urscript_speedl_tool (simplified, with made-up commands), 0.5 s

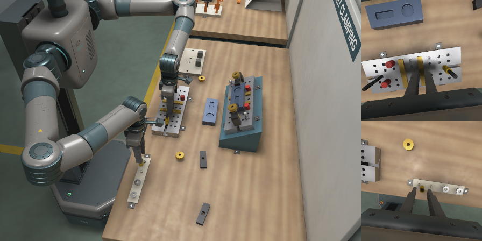R -150 1018 784, 0 100 1, -17 1 -99, 35. L -38 1042 1071, 0 100 0, -18 1 -98, 15. Base. Camera 1936, 1 72 69, 100 -1 0

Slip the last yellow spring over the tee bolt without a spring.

right: speedl(in_tool([-0.003, 0.001, 0.043, 0.00, 0.00, 0.02]), a=5)
right: rq_move(185)
left: speedl(in_tool([0.001, -0.001, -0.009, 0.00, -0.01, 0.00]), a=5)
left: rq_move(194)
set_base([0.000, 0.000, 0.000])
